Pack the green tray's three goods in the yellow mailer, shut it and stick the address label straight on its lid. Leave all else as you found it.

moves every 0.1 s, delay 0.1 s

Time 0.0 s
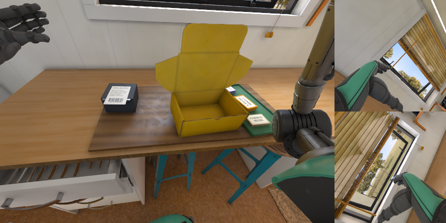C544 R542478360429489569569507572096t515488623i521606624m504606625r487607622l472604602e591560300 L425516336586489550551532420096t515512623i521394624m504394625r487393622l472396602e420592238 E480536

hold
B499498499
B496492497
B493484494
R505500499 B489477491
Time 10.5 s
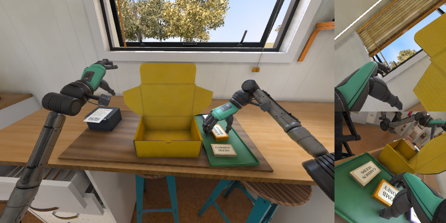C531 R558594356499600500401499485081t515499624i521595626m504595625r488595622l472596607e590560284 L444538373514547587493588454096t515508624i521398625m504397625r487397622l473401605e415593260 E500522

Rt500512500i500489500m500488500r500488500l501491502
Rt500511500i500489500m500488500r500488500l500488501
Rt500509500i500490500m500495500r500495500l500490500
Rt500503500i500495500m500495500r500495500l500496500
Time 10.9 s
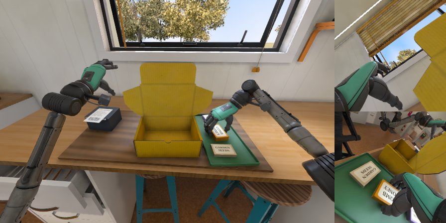C531 R558594356499600500401499485056t515511624i521583626m504582625r488582622l473584609e590560283 L444538373514547587493588454096t515508624i521398625m504397625r487397622l473401605e415593260 E500522

Rt500503500i500496500l500498500
Rt500499500i500499500m500499500r500496500l500498500
Rt500505499i500496499m500499499r500494500l500494500
Rt500506499i500496499m500498499r500494500l500494500
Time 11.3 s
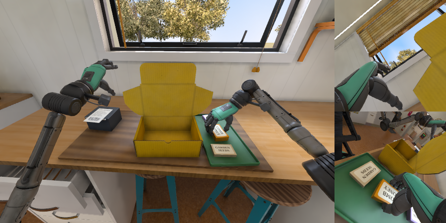C531 R558594356499600500401499485048t515514625i521577626m504577625r488577622l473579609e590560283 L444538373514547587493588454096t515508624i521398625m504397625r487397622l473401605e415593260 E500522

R500499499m500498500
R501496497i500497500r500497500l500497500
R501495495t500504500i500497500m500499500r500497500
R501494495i500497500m500499500l500498500
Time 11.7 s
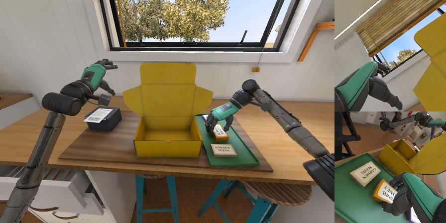C531 R558593356499600500401499485042t515518624i521574625m504576625r488572622l472573609e591560283 L444538373514547587493588454096t515508624i521398625m504397625r487397622l473401605e415593260 E500522

R501493494r500497500l500498500
R501492492t500502500m500498500l500498500
R501490489t500501500r500497499l500498500
R502486485
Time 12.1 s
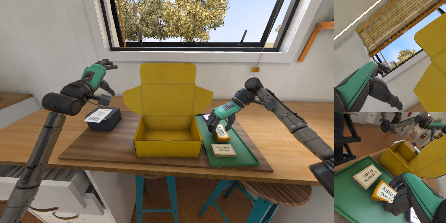C531 R559591353499600500401499485039t516519624i521572625m504574625r487570622l472571609e593561281 L444538373514547587493588454096t515508624i521398625m504397625r487397622l473401605e415593260 E500522

R502483484
R500481485500501500500
R493477486500502500500t499501500
R483473488500505500500
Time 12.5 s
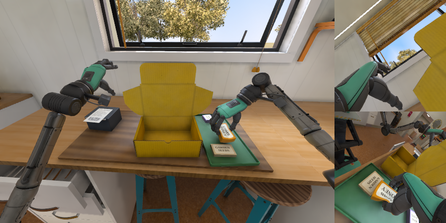C531 R559584347498600500401498486039t516519624i521572625m504573625r487568621l472570609e598562278 L444538373514547587493588454096t515508624i521398625m504397625r487397622l473401605e415593260 E500522

R473472491499507500500e501495501
R466474493499508500500l500499500
R461480495500509500500t500501500
R458487497500509500500
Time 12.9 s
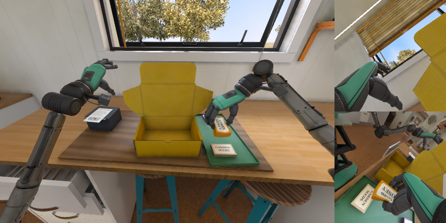C531 R548572343498600500400498495040t515518624i521572625m504573625r487568621l472569609e599560278 L444538373514547587493588454096t515508624i521398625m504397625r487397622l473401605e415593260 E500522

R456492499500509500500
R456495500500509500500
R455497501500508500500
R455497501501508500500
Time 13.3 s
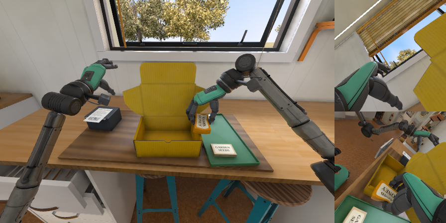C531 R530568342499600500400499509040t515518625i521572625m504573625r487568621l472569609e592560282 L444537373514547587493588454096t515508624i521398625m504397625r487397622l473401605e415593260 E500522

R455496502501509500500
R456495502500509501500
R456495503500509501500
R456494504501509500500
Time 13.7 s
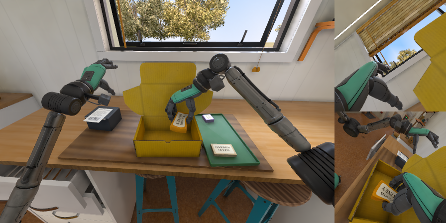C531 R510567343499600500402499522040t515518625i521572625m504573625r487568621l472569609e583560287 L444538373514547587493588454096t515508624i521398625m504397625r487397622l473401605e415593260 E500522

R461499503501507500500
R469507502501506500500
R480510502500504500500
R492506501
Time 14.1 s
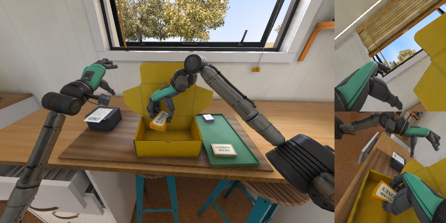C531 R493567344499600500405499532040t515518625i521572625m504573625r487568621l472569609e573558291 L444538373514547587493588454096t515508624i521398625m504397625r487397622l473401605e415593260 E500522

hold
hold
hold
hold
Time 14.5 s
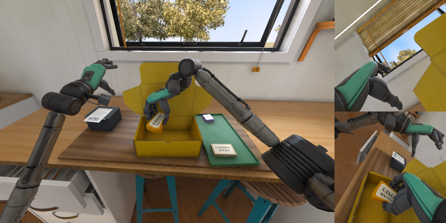C531 R491569345499600500406499533040t515518625i521572625m504573625r487568621l472569609e571559291 L444538373514547587493588454096t515508624i521398625m504397625r487397622l473401605e415593260 E500522

R499517500e505507496
R499535500e507516493
R500542500e507520491
R500538500
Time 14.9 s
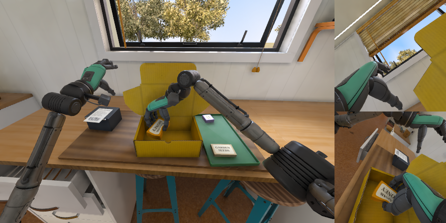C531 R491579345499600500406499533040t515518625i521572625m504573625r487568621l472569609e573562290 L444538373514547587493588454096t515508624i521398625m504397625r487397622l473401605e415593260 E500522

R499529500
R499520500
R500512500
R501507500
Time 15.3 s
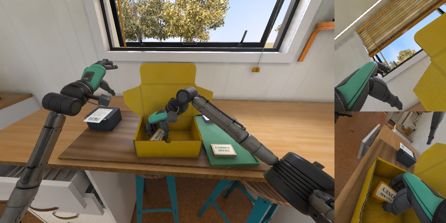C531 R491591345499600500406499533040t515518625i521572625m504573625r487568621l472569609e574568287 L444538373514547587493588454096t515508624i521398625m504397625r487397622l473401605e415593260 E500522

R501503499
hold
hold
hold
R500500500t500501500i500500501m500501501r500500501l500502500
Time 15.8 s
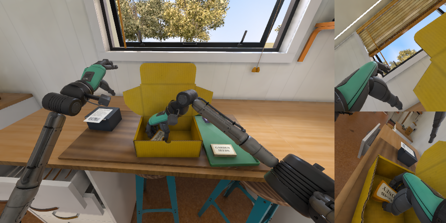C531 R491592345499600500406499533040t515518625i521572625m504573625r487568621l472569609e574569286 L444538373514547587493588454096t515508624i521398625m504397625r487397622l473401605e415593260 E500522

Rt500496500i500506501m500506501r500508501l500508501
Rt500491500i500512500m500511500r500516500l500517500
Rt500491500i500512500m500512500r500515499l500517499
Rt500493500r500511499
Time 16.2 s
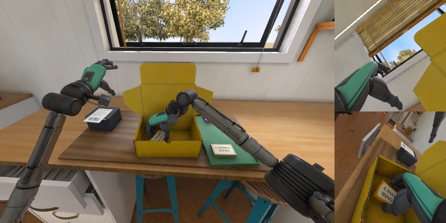C531 R491592345499600500406499533054t515512625i521581626m504581626r487580622l472582610e574569286 L444538373514547587493588454096t515508624i521398625m504397625r487397622l473401605e415593260 E500522

Ri500503500
Rt500499500
hold
R500493499
R500482499
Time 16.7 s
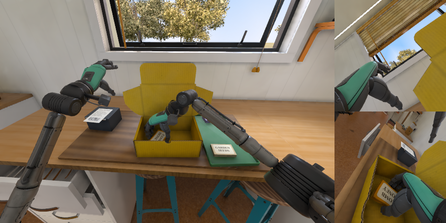C531 R491592345499600500406499533064t515507625i521586626m504587626r487587621l472589609e574569286 L444538373514547587493588454096t515508624i521398625m504397625r487397622l473401605e415593260 E500522

R500469499
R500456500
R505454498501504500500
R515462495502509498500
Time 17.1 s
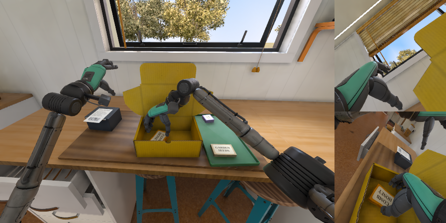C531 R491580345499600500406499533064t515507625i521586626m504587626r487587621l472589609e573564289 L444538373514547587493588454096t515508624i521398625m504397625r487397622l473401605e415593260 E500522

R524476494503514496500
R529489493503517496500
R530498493503517496500
R530501493503517496500
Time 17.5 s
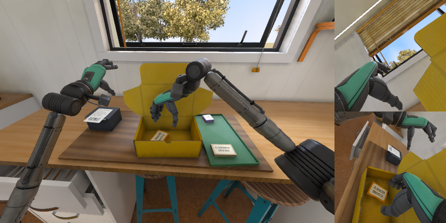C531 R500568343503600504414500551064t515507625i521586626m504587626r487587621l472589609e580560288 L444538373514547587493588454096t515508624i521398625m504397625r487397622l473401605e415593260 E500522

R530500493503518495500
R530499492503518495500
R529500492503518496500e521495490
R530500493503518496500
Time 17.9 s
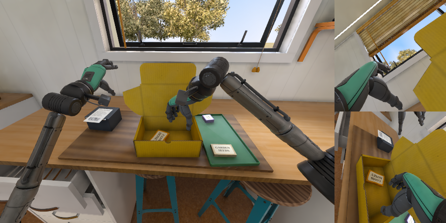C531 R513568340511599507430502572064t515507625i521586626m504587626r487587621l472589609e590560284 L444538373514547587493588454096t515508624i521398625m504397625r487397622l473401605e415593260 E500522

R530500493503518495500
R530500493503518495500
R529500493503517495500
R529500492503517495500
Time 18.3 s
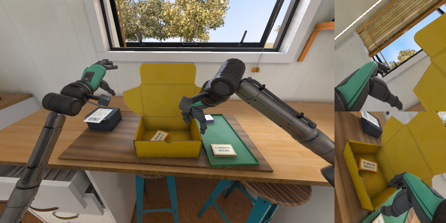C531 R527568337519598508452502588064t515507625i521586626m504587626r487587621l472589609e598559280 L444538373514547587493588454096t515508624i521398625m504397625r487397622l473401605e415593260 E500522

R529503491503518495500
R529506492503518496500
R528509493503518496500
R528512495503518495500
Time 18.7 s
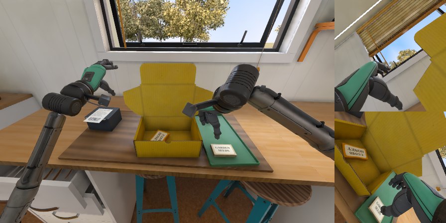C531 R540570334527596507477499597064t515507625i521586626m504587626r487587621l472589609e603558275 L444538373514547587493588454096t515508624i521398625m504397625r487397622l473401605e415593260 E500522

R526520497503515495500
R521531499502511497500
R513530499501506498500
R506515500
